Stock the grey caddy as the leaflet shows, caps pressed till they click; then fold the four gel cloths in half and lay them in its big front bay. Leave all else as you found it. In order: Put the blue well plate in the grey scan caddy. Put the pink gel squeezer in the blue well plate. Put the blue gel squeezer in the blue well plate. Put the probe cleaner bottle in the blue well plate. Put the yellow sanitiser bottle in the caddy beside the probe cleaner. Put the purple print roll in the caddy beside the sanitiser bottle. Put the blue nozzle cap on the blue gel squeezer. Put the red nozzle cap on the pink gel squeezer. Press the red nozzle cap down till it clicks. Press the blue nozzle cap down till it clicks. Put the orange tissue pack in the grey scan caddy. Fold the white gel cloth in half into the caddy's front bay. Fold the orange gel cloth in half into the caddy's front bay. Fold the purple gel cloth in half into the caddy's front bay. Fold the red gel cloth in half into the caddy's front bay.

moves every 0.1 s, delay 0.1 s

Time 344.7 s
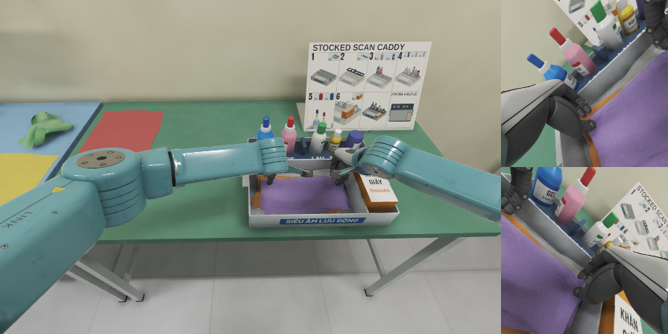C549 R561633355500600500499500600020t515530624i521565625m504565625e609570276 L512633357501600500501500400019t515470624i521436625m504436625e447568301 E500549

R500492505i501500500m500499500 L500492505i500501500
R500491506i500497501 L500491506
R500491507 L500491507i500501500
R500490508m500499500 L500490508
R500489507 L500489507
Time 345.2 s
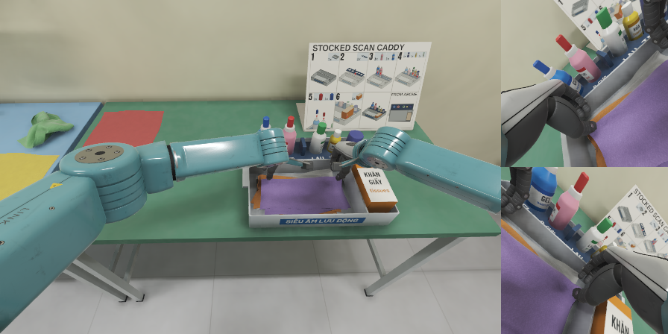C549 R561629359500600500499500600021t515529624i521565626m504565625e608568278 L512629360501600500500500400020t515471624i521435625m504437625e447566302 E500549

R499488505t500499501m500501500 L500488505t500501500i500499500m500497501
R499485503i500501500m500501500 L500486502
R500485500 L500485501e498489504
R501490500 L500490500e499491504
Le500497502
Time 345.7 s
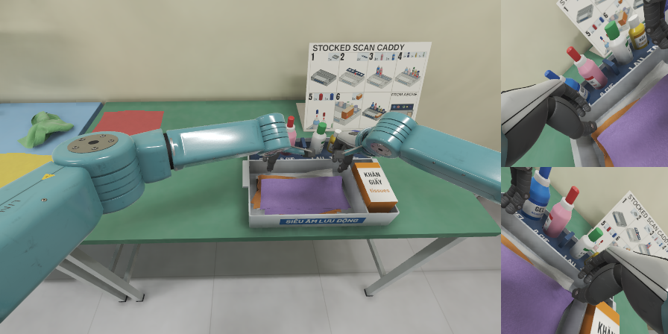C549 R561622360500600500500500600022t515528625i521566626m504566625e608565280 L512622362501600501500501400022t515472624i521435625m504435625e447562303 E500549

R500500500
hold
hold
R499493498t500498500i500502500m500502500 L498493497t500502500i500498500m500498500
R496485495i500501500 L496485494499500501500t500503500i500497500m500497500
R492477492500501500500t500495500i500505500m500505500 L491478491t500505500i500495500m500495500
